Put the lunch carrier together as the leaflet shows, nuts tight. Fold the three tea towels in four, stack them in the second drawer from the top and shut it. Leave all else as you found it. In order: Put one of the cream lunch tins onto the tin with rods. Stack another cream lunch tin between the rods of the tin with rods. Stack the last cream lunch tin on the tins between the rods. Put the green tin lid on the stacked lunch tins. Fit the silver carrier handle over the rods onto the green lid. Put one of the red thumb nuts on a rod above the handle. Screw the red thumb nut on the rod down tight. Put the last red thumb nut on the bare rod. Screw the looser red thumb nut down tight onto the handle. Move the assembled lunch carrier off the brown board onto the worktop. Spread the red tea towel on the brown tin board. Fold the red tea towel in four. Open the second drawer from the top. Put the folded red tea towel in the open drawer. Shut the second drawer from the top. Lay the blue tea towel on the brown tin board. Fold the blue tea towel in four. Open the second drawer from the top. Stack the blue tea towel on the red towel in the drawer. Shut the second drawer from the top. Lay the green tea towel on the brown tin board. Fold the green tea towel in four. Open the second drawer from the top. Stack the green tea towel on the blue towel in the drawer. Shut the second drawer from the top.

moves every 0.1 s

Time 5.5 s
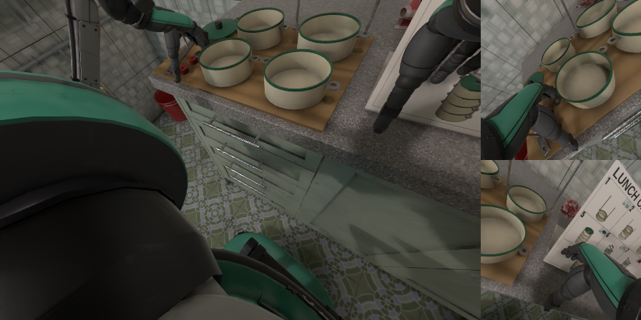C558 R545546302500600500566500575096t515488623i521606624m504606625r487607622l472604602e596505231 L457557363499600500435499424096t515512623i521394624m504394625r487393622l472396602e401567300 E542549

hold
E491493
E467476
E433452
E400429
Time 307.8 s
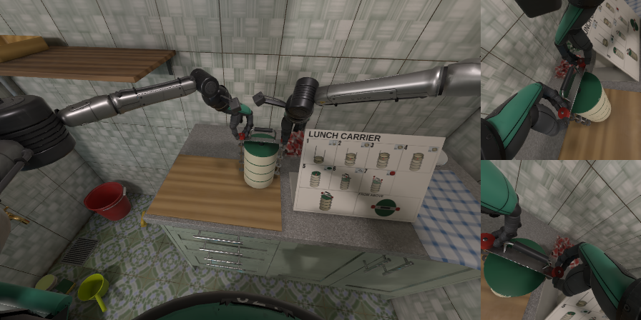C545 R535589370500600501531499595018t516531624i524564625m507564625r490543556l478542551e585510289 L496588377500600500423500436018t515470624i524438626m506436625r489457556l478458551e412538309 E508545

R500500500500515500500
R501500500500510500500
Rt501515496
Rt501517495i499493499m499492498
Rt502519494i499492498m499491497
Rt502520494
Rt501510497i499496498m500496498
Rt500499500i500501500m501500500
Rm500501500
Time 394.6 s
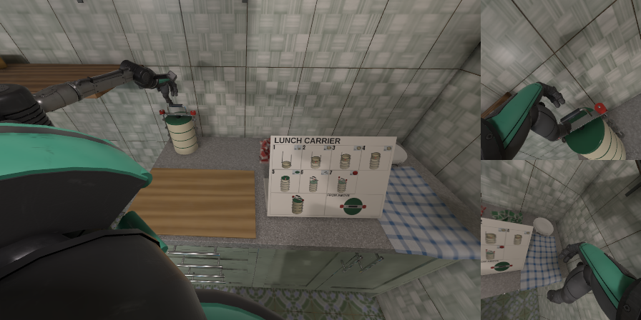C542 R622541311500600500563500578070t515504624i524589625m506589625r490540566l479539559e605495207 L421573438502594534494534406040t515480624i523426625m507426625r490460566l479461560e401533317 E538542

L523498490497508501500i500501500
L530498487496511501500t500496500m500502500l500500499
L535498485495513502500t500499501m500501500l500499500
L537497484494513502500t500497500i500502500m500502500
L537497484494513502500t500501500i500501500m499500500
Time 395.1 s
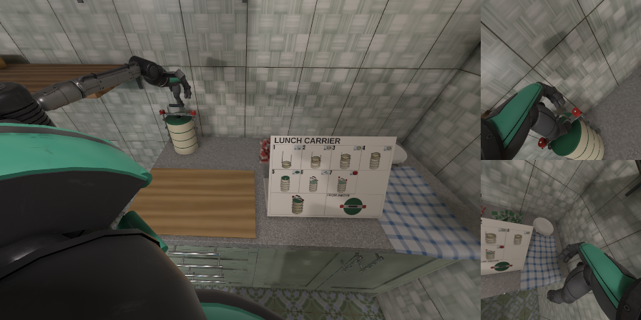C542 R622541311500600500563500578070t515504624i524589625m506589625r490540566l479539559e605495207 L437573431505597525475526407036t515479624i523427625m507427625r490460566l479461559e401532317 E538542

L537498485495513501500
L537499485496513501500t500501500
L537501486495512501500l500501500
L537502488495512502500i500499500m501500500
L538504490496513502500t500496500i500501500m501502500l500500499
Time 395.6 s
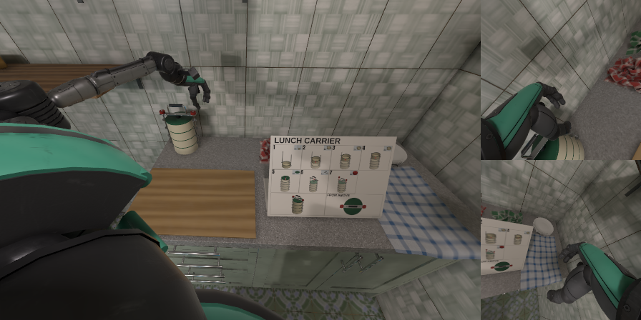C542 R622541311500600500563500578070t515504624i524589625m506589625r490540566l479539559e605495207 L457573424507599515453517413037t515479624i523428625m506427625r490460566l479461560e405533321 E538542

L537505491496513502500t500499500m500501500l501500500
L536506492497513502500t500497500m500501500
L536508494498514502500t500501500
L536509495498514502500
L537510496498514502500t500501500i501499500e522501515
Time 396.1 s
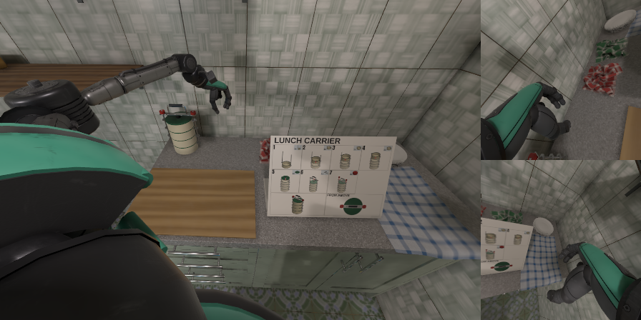C542 R622541311500600500563500578070t515504624i524589625m506589625r490540566l479539559e605495207 L477577420506600508432510428034t515477624i523429625m506428625r490460566l479461560e414535328 E538542

L537511496498514502500i501500500
L538511497499513502500
L538512496499513502500t500497500i500501500m500502500l500500499
L538512497498513502500t500499500m500501500l499500500
L538512497498513502500t500497500m500501500
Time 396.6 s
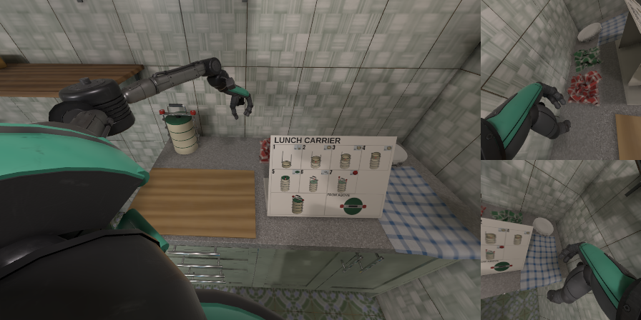C542 R622541311500600500563500578070t515504624i524589625m506589625r490540566l479539559e605495207 L498583418503600503415504447032t515476624i524429625m506430625r490460566l479461559e429537336 E538542

L538511497499513502500t500501500
L534510497499511502500l501500500
L529508497499509501500l501500500
L520506498500507501500
L512504499500505501500
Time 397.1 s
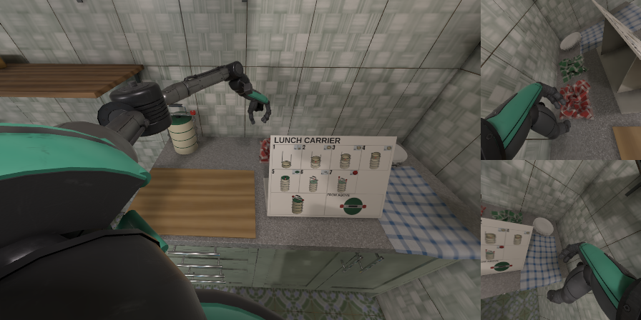C542 R622541311500600500563500578070t515504624i524589625m506589625r490540566l479539559e605495207 L514588417500600500407500464032t515477624i524429625m506430625r490460566l479461560e446539340 E538542

hold
hold
L499499500
hold
hold
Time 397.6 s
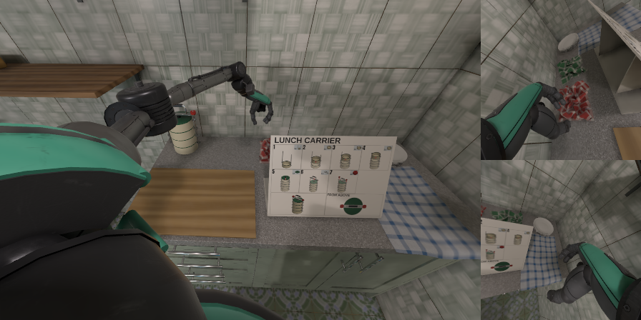C542 R622541311500600500563500578070t515504624i524589625m506589625r490540566l479539559e605495207 L516589417500600500406500466032t515477624i524429625m506430625r490460566l479461560e448540340 E538542

R500504500e504509500 L500503500e501506500
R500510500e508522501 L500509500e502518499
R500517500e509532501 L500517500e502528499
R501523500e509537501 L500523500e502533499
R500524501e508536502 L501524500e502532499
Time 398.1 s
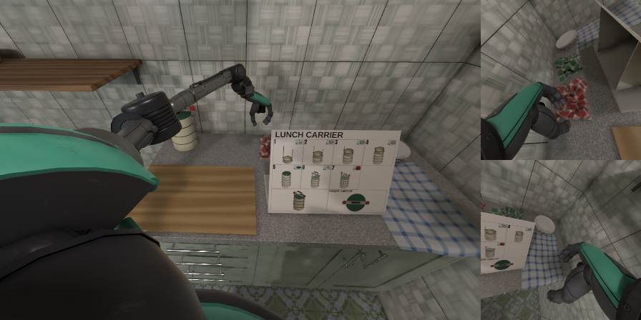C542 R622543311500600500563500577070t515504624i524589625m506589625r490540566l479539559e608501207 L515591416500600500406500466032t515477624i524429625m506430625r490460566l479461560e449544339 E538542

R500521500e506531502 L501520501e502528500
R499519500e504529502 L500519500e501527500
R500519500e504530502 L499519500e500527501
R500521500e505531502 L499521500e500529501
R500522500e505531502 L500521500e500529501
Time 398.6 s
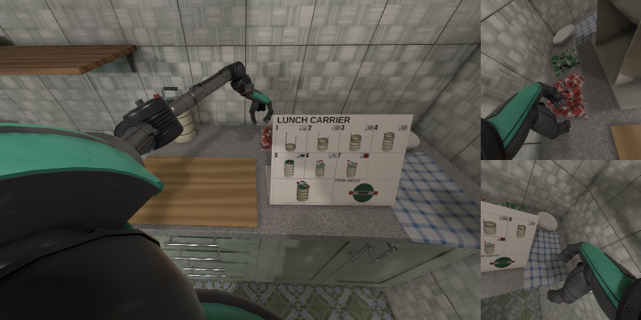C543 R621543310500600500563499578070t515504624i524589625m506589625r490540566l479539559e610506206 L514591415500600500406500466032t515477624i524429625m506430625r490460566l479461560e448547338 E538542

R500521500e505531502 L500521500e501529501
R500520500e505530503 L500520500e501527501
R500518500e504527503 L500517500e500525501
R500518499e504528503 L500517500e500527501
R499519499e505532503 L499519500e500530501
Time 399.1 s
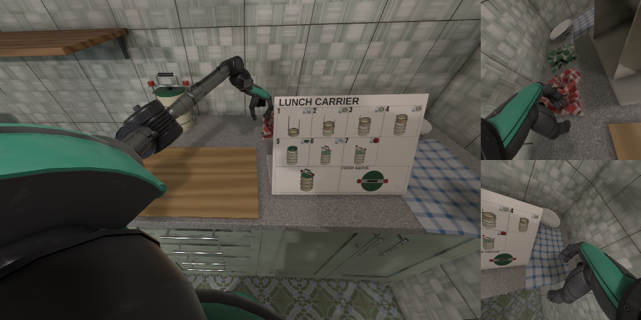C544 R619542308501600500563499577070t515504624i524589625m506589625r490540566l479539559e611511205 L513590413500600500406500466032t515477624i524429625m506430625r490460566l479461560e447551337 E538542

R499517499e506533504 L500517500e500530501
R500510500e505527505 L500510500e501525501
Re503517504 Le503515499
R499499499
hold
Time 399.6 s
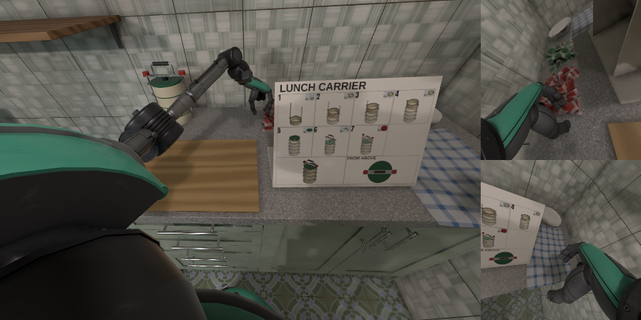C545 R618539306501600500563499577070t515504624i524589625m506589625r490540566l479539559e612515205 L511586411500600500406500466032t515477624i524429625m506430625r490460566l479461560e446554335 E538542

R499501499 L499501499
hold
hold
Lt500503501i499496502m500503499
Lt500513502i498485503m499516488
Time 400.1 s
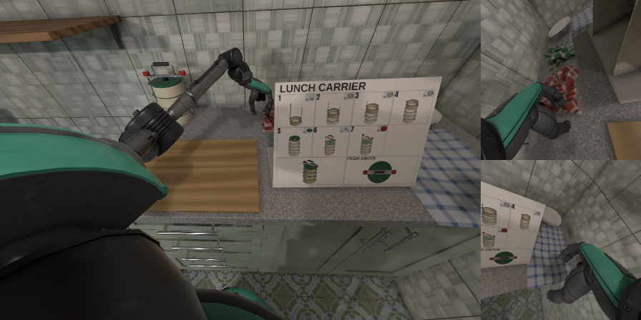C545 R618539306500600500563500577070t515504624i524589625m506589625r490540566l479539559e612515205 L511587411500600500406500466034t515478625i524427626m506431624r490460566l479461560e446554335 E538542

Lt500523501i496476501m499524471
Lt500527499i493473497m500523460
Lt500523497i494479496m501509465
Lt500515497i495488497m501503482
Lm500502492
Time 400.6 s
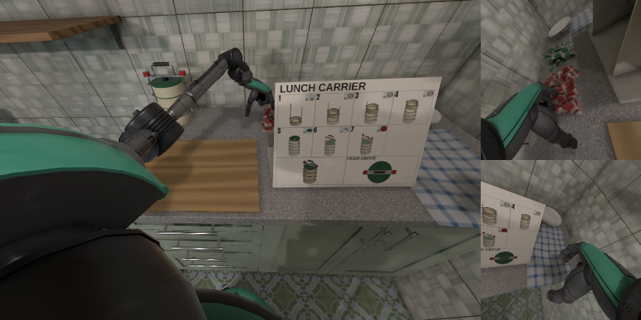C545 R618539306500600500563500578070t515504624i524589625m506589625r490540566l479539559e612515205 L511587411500600500406500466070t515510623i516394624m506456579r490460566l479461560e446554335 E538542

Lm500501495
hold
hold
hold
Lt500498501i500503501
L500501500t500499500i500501500
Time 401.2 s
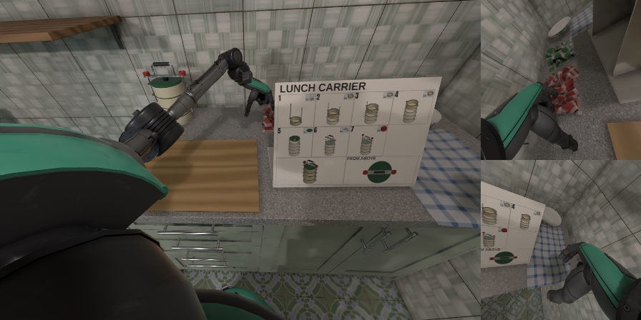C545 R618539306500600500563500578070t515504624i524589625m506589625r490540566l479539559e612515205 L511587411500600500406500466071t515512623i515395624m506456575r490460566l479461560e446554335 E538542

L501502499501501500500t500497501i500502501
L502503499i500502501
L502504499502502500500t500495501i500506501
L503506499502504500500t500492502i500509502m500500499
L503506499502504500500t500496500i500501500
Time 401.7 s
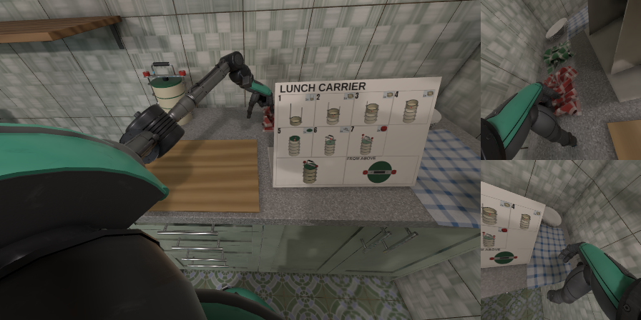C545 R618539306500600500563500578070t515504624i524589625m506589625r490540566l479539559e612515205 L513589411500600503404501471058t515505625i515406627m506456574r490460566l479461560e447555335 E538542

L504506499502504500500t500495500i500499499
L504507498503504500500i500499498
L504507498503504501500t500496500i500503499
L503507498502504501500t500495500i500504498m500500501
L504507498502504500500t500495500i500506499
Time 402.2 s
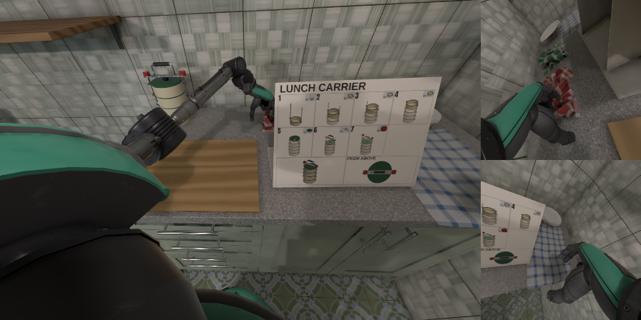C545 R618539306500600500563500578070t515504624i524589625m506589625r490540566l479539559e612515205 L514593410499600507403501478050t515498624i515410626m506456574r490460566l479461560e447556335 E538542

L504507499502504500500t500493500i500504500
L503506499502504500500t500496500i500505500
L503506499503504500500t500494500i500505500
L504506498503504501500
L504506498502504501500t500494500i500506500
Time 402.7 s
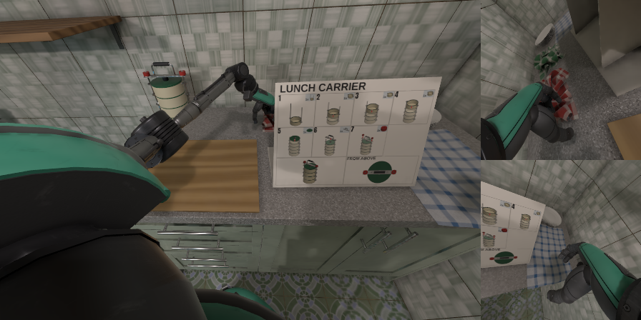C545 R618539306500600500563500578070t515504624i524589625m506589625r490540566l479539559e612515205 L517596410499599512401501485039t515491624i515417625m506456575r490460566l479461560e448558334 E538542

L503507499502504500500t500490500
L504507499502504500500t500490500i500507500
L504507498503504500500t500490500
L503507498503504500500t500491500i500507500
L502506499502504501500t500498500
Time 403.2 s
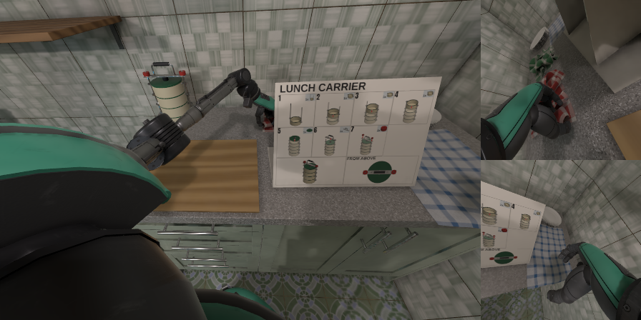C545 R618539306500600500563500578070t515504624i524589625m506589625r490540566l479539559e612515205 L518600410500599516400501493021t515477625i515426626m506456575r490460566l479461560e449559334 E538542

L503504499501503501500t500497500i500505500
L502503499501502500500t500497500i500505500
L501502499t500497499i500503499m500500499
L500501500501501500500t501488497i501512497m500500498r500499498l500500498
L500500500t500498500i500502500m500500499r500499500l500499500
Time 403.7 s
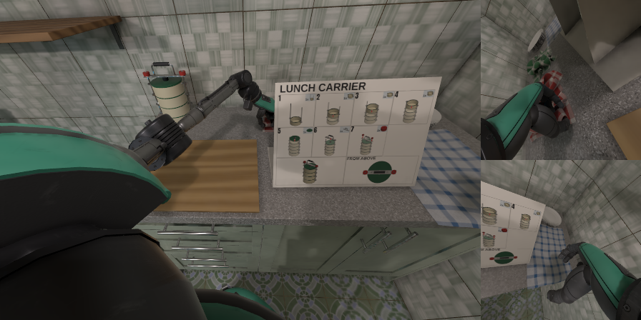C545 R618539306500600500563500578070t515504624i524589625m506589625r490540566l479539559e612515205 L519602409500598518400500496009t515470623i516436624m506456573r490460565l479461559e450560333 E538542

Lt501492499i501508499m500500499r500500499l500500499
Lt501487497i501512497m500500497r500500497l500500498
Lt500504501i499497501m500500501r500500501l500500501
hold
Lr500500502l500500502
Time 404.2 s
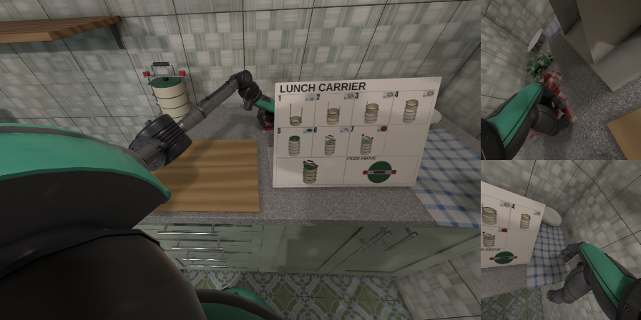C545 R618539306500600500563500578070t515504624i524589625m506589625r490540566l479539559e612515205 L519602409500598518400500496011t516471624i515435625m506457574r490460566l479461559e450560333 E538542

Lr500500501
hold
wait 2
L500501500
L500502500500500499500
L501504500
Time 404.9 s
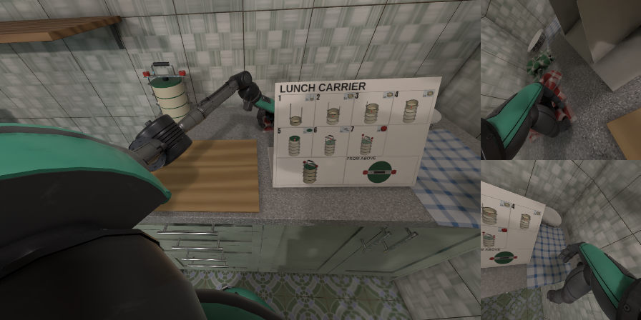C545 R618539306500600500563500578070t515504624i524589625m506589625r490540566l479539559e612515205 L519602409500598518400501496014t515474625i515433626m506456574r490460566l478461560e450560333 E538542

L501505500500500499500t500501500i500499500
L501505499500500498500
L501506499t500502500i500498500
L501506500500500499500t500501500i500499500
L502505500500500499500t500501500i500498500
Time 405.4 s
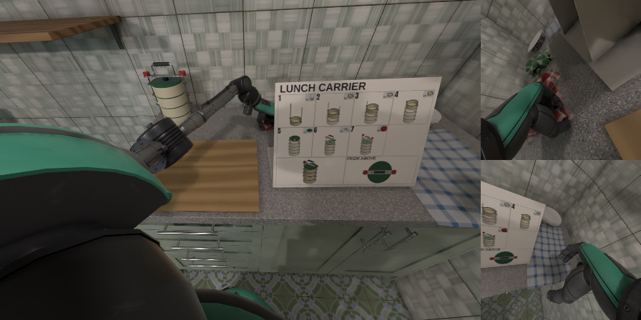C545 R618539306500600500563500578070t515504624i524589625m506589625r490540566l479539559e612515205 L520605409503598518400503496016t515475625i515431626m506456574r490460566l478461560e451561333 E538542

L501505500500500499500
L500504500500500499500
L500502500
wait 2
Lt500497499i500503499
Lt500493499i500507499m500500498r500500498l501500499
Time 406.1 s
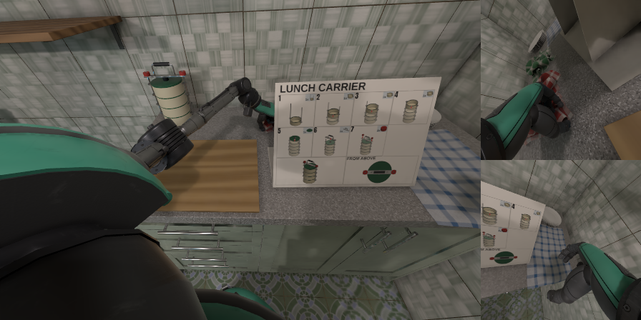C545 R618539306500600500563499578070t515504624i524589625m506589625r490540566l479539559e612515206 L521606409504598518400504496017t515476624i516431625m506456574r490460566l478461560e451562333 E538542

Lt501489498i501510498m500500497r500500497l501500497
Lt501489498i501510498m500500497
Lt502487496i502512496m500500497r500500497
Lt501492498i501507498m500500497r500500497l500500498
L500500500t501491498i501508498m500500497l501500498
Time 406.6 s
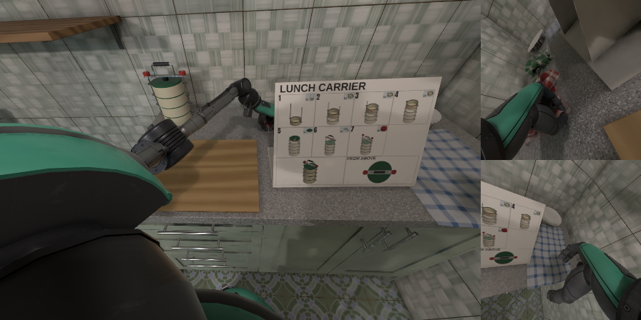C545 R618539306500600500563500578070t515504624i524589625m506589625r490540566l479539559e612515205 L520607409504598518400504496000t516461621i517445622m506456570r490460562l479461556e451562332 E538542

Lt500498500i500501500m500500497r500500497l501499498
Lt500500501i500500501m500500497r500500497l500499498
Li499500501m500500497l500500498
Lt500496499i500504499m500500497r499499498l500500498
Lt500490496i501510496m500499498l500499498
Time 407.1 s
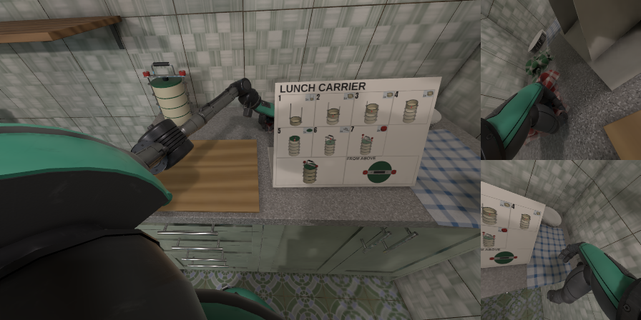C545 R618539306500600500563500578070t515504624i524589625m506589625r490540566l479539559e612515205 L520607409504598518400504496000t516460622i517446623m506456565r490460558l479460553e451562332 E538542

Lt501489496i502511496m500499498r500499499
Lr500499499
Lr500499499l500499499
Lt501489496
Lt501488496i502511496r500499499
Lr500499499
hold
Lt501487495i502513494
Lt501486495i502514494
Lt501485494
Lt501484494i502515493
Lt501483493i502517492
L499499500t500482493
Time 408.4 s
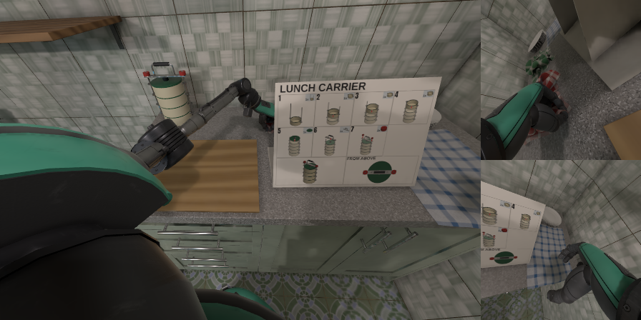C545 R618539306500600500563500578070t515504624i524589625m506589625r490540566l479539559e612515205 L520607409504598518400504496000t517459623i519446624m507455563r490457556l478458551e451562332 E538542

L499498500i501518492
L498495500t501487495i502513495m500499499
L497492499
L496490499i503514494
L496490499
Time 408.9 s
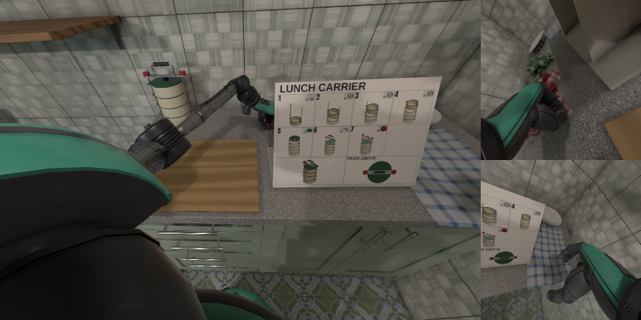C545 R618539306500600500563500578070t515504624i524589625m506589625r490540566l479539559e612515205 L519604409504598518400504496000t515459623i516446624m507454562r490457556l478458551e449562333 E538542

L496491499
L497493499t501486495
L498495500
hold
hold
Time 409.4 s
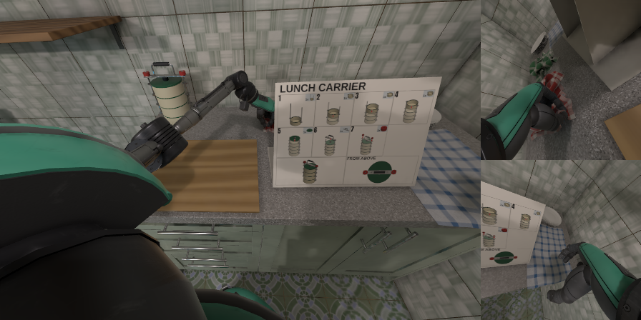C545 R618539306500600500563500578070t515504624i524589625m506589625r490540566l479539559e612515205 L518601409504598518400504496000t516458623i518446624m507454562r490457556l478458551e448561333 E538542

hold
L497499498500499500500
L493498497499498500500
L486497495498496500500
L480497494498495500500
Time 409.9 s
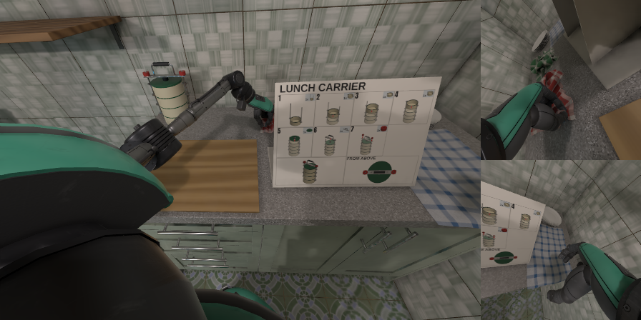C545 R618539306500600500563500578070t515504624i524589625m506589625r490540566l479539559e612515205 L514600407503599516400504492000t516458623i518446624m507454562r490457556l478458551e444562332 E538542

L474497492498494501500
L471496491497493501500
L470495490497492501500t501485494i501516493
L471495490497492501500t501481491i502520490e467492492
L471496490497494500500t502477489i503523488
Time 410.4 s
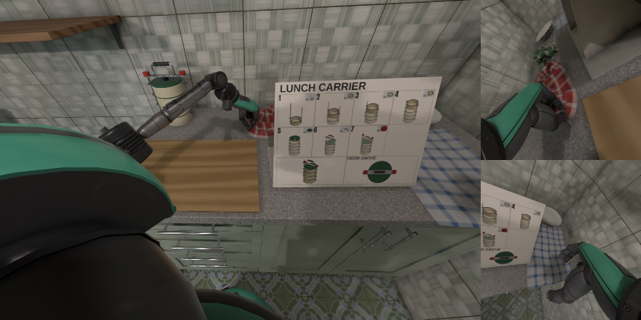C545 R618539306500600500563500578070t515504624i524589625m506589625r490540566l479539559e612515205 L498597402499599512402502478000t515458623i517446624m507454562r490457556l478458551e427560328 E538542

L470497489497495500500t503479490i504522489
L470497488498495501500t502485494i503516493r499499499l500500499
L471498487498494501500t502487495i503515494
L471499486497494500500
L472500484497494500500
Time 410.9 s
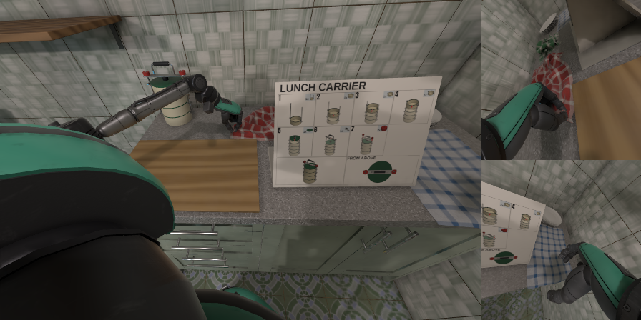C545 R618539306500600500563500578070t515504624i524589625m506589625r490540566l479539559e612515205 L482596395498600509405501468000t516459623i518446625m507454562r489457555l478458550e410552321 E538542

L472501483498494500500t501486494l500500501
L473501482498494499500
L475501482498496499500t501484493i501517492e486422490
L474502482498496500500l501500500e495433490
L471500484499495500500
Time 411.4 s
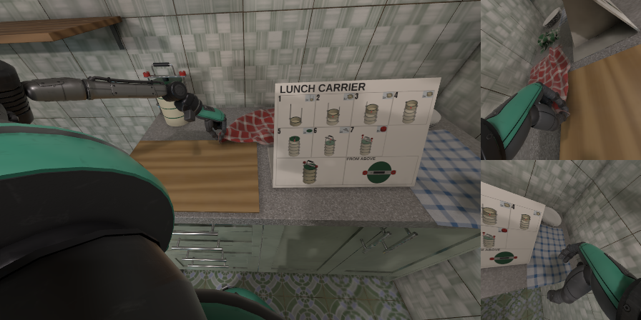C545 R618539306500600500563499578070t515504624i524589625m506589625r490540566l479539559e612515205 L468597386498600507409501459000t515457622i525450624m507454562r489457555l478458551e400521315 E538542

L471502483499496500500t500486494i495512494
L472501484499496500500t502488496i494509496
L472501483499496500500
L473500483499496500500i501512495
L473500483499496500500t509489496i502513494
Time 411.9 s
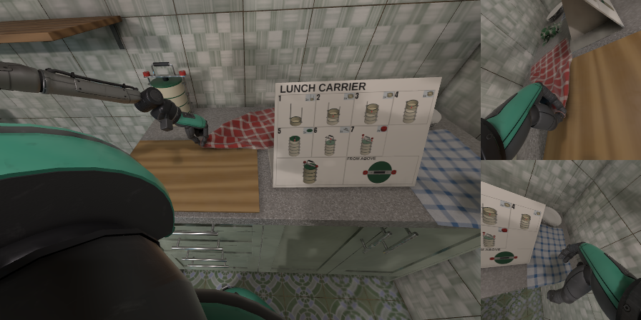C545 R618539306500600500563500578070t515504624i524589625m506589625r490540566l479539559e612515205 L454597377498600506412501453000t508454621i518449624m507454562r489457555l478458551e396508305 E538542

L473501483499497500500
L474501483499497500500i501513494
L474500483498496499500e490497478
L473500484499496499500e488501475
L474500483499497500500e489502475
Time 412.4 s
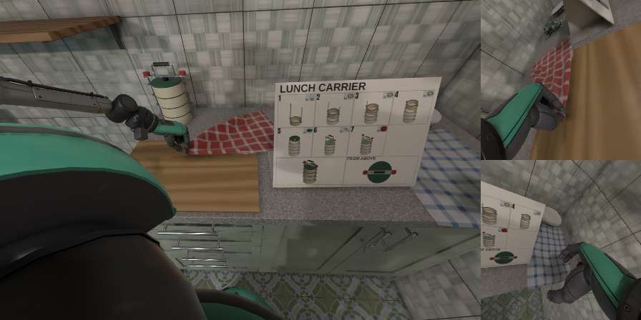C545 R618539306500600500563500578070t515504624i524589625m506589625r490540566l479539559e612515205 L439598368499600504415502447000t507455621i517449624m507454562r489457555l478458551e390505292 E538542

L474500483499497500500e491501476
L473500483499496500500e491502475
L473501484499496500500e492503475
L473501484499497500500e494502476
L474500484499497500500e494504475
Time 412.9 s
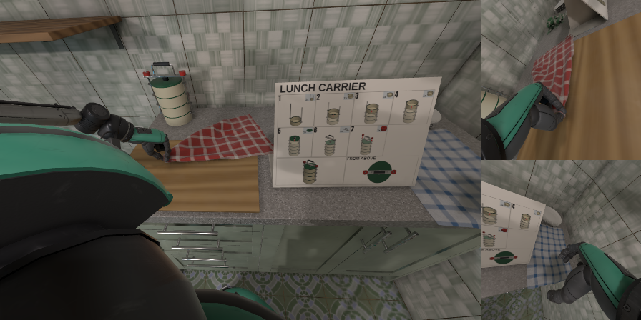C545 R618539306500600500563500578070t515504624i524589625m506589625r490540566l479539559e612515205 L425598358500600503419501441000t507455621i517449624m507454562r489457555l478458551e386506279 E538542

L474500484499496500500e494506473
L473500483499496500500
L473501483499496500500
L473500484499496500500
L473500484499497500500
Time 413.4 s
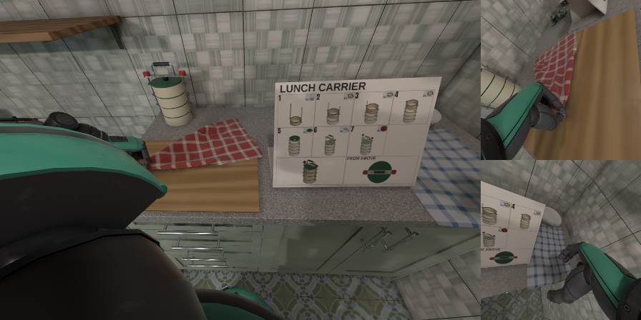C545 R618539306500600500563500578070t515504624i524589625m506589625r490540566l479539559e612515205 L410599349500600501424501435000t507455621i517449624m507454562r489457555l478458551e384509265 E538542

L474500484499497500500
L476501486499496500500
L480501488499497500500
L486500491499498500500
L491500495
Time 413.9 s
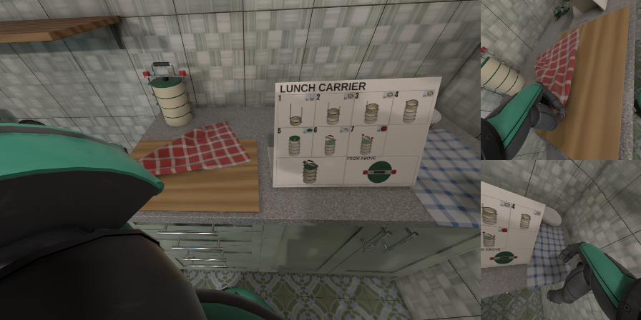C545 R618539306500600500563500578070t515504624i524589625m506589625r490540566l479539559e612515205 L400599342500600500427500432000t507455621i517449624m507454562r489457555l478458551e384510257 E538542

L495500498
hold
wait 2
R498502498500499500500t500501500i500499500
R496505495t500502500i500497500m500498500
R492509491500498500500t500504500
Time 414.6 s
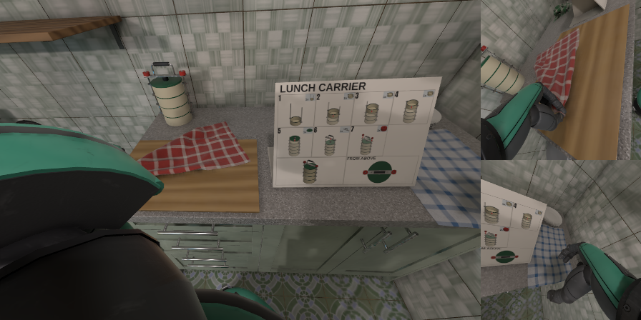C545 R617540305501600500562499578069t515505624i524589625m506589625r490540566l479539559e612515204 L399599342500600500427500432000t507455621i517449624m507454562r489457555l478458551e384510256 E538542

R489513487500497500500t500502500i500497500
R485517482500495501500t500503500i500497500m500498500
R482520479500494501500t501510500i500493500m500494499r500500498l500500498
R481522478500494500500t500504500i500496500m500495500r499500500l500500501
R481522478499495500500m500498500l500500501
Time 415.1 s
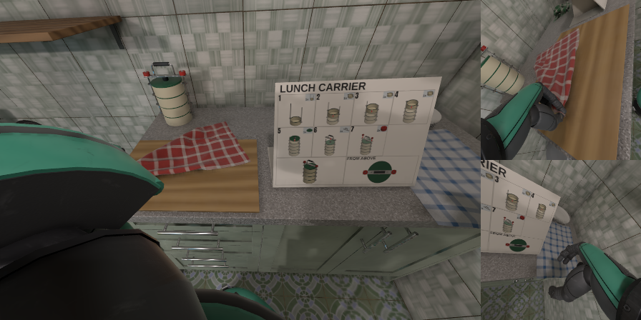C545 R609550296501600501555499583054t515513625i524581625m506583625r490540565l479539558e613520194 L399599342500600500427500432000t507455621i517449624m507454562r489457555l478458551e384510256 E538542

R481522479499495501500t500509499i500494500m500495500r500500499l500500499
R482522480499494501500t500504500i500496500r500500501l500500501
R484519482500495501500m500495500l500500501
R487515485500496501500t500502500i500498500r500500501l500500501
R491510489500497500500t500499500i500499500
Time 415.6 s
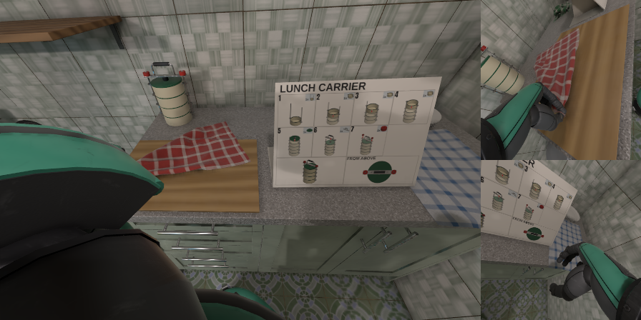C545 R599560286500600500548500588045t515517624i524577625m506578625r490540566l478539560e612525183 L399599342500600500427500432000t508455621i517449624m507454562r489457555l478458551e384510256 E538542

R494506494t500503500i500499500m500499500r500500499
R497503497t500499500
hold
R500500500
hold
hold
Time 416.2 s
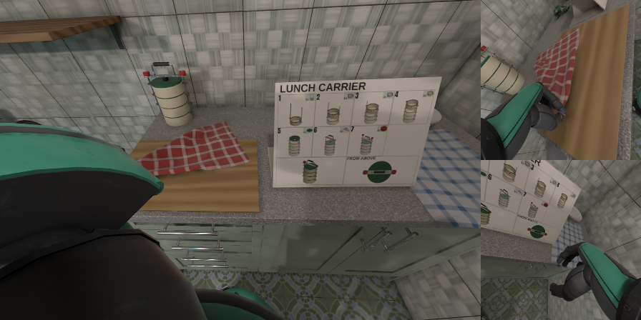C545 R598562284500600500546500589044t515517624i524576625m506577625r490540566l478539560e612526181 L399599342500600500427500432000t508455621i517449624m507454562r489457555l478458551e384510256 E538542

L502499500 B500500501
L504500501 B500501503
L506500502 B500503504
L508500502501501500500 B499504506
L510500503501502500500e501495505 B499505508
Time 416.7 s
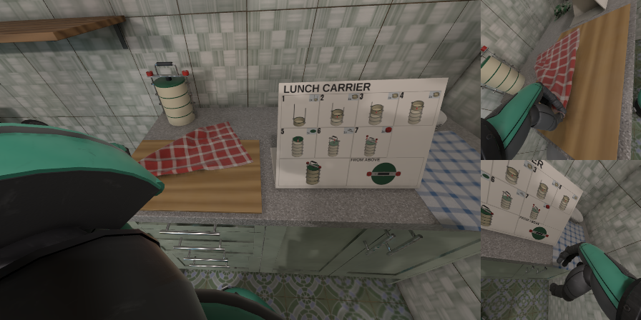C545 R598562284500600500546500589044t515517624i524576625m506577625r490540566l478539560e612526181 L402599343500600500426500432000t508455621i517449624m507454562r489457555l478458551e384510257 E538542

L512500503500502499500e500496507 B499505510
L515500504500503500500 B499506511
L518499504500503500500 B499507513
L520500504500503500500 B499508515
L521500505500503500500 B499509517
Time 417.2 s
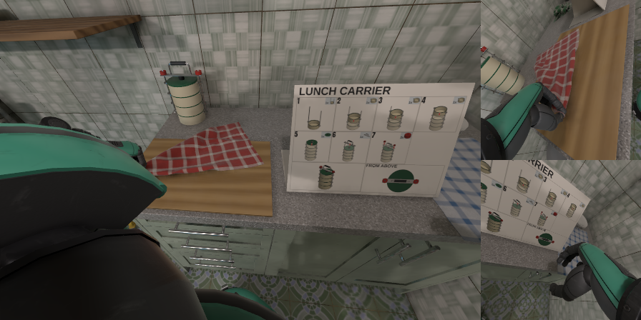C545 R598562284500600500546500589044t515517624i524576625m506577625r490540566l478539560e612526181 L410599345500600500423500436000t508455621i517449624m507454562r489457555l478458551e384508261 E538542

L523500505500503500500 B498510518
L525500504500504499500 B498511519
L527500504500504499500 B498511520
L528500503500504500500 B499512521
L529499503500504500500 B498512522
